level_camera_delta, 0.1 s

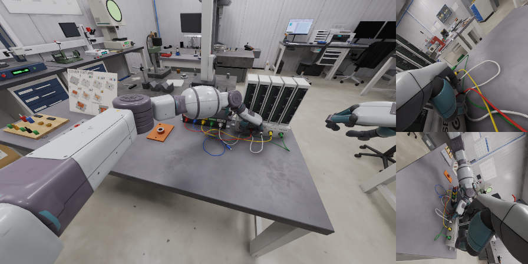R 466 278 330, 13 85 52, -85 -17 50, 9, tips 25 37 133, 26 80 135, 9 54 93. L 311 507 587, 19 97 15, -95 15 28, 0, tips 24 -44 133, 27 -70 136, 9 -56 79. Base. Camera 534, 0 65 76, 100 0 0

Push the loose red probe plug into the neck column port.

R500501501500500500500t500500500i500501500m500500500 L499500500500499500500t500501500i501499500m500500500 B500500500
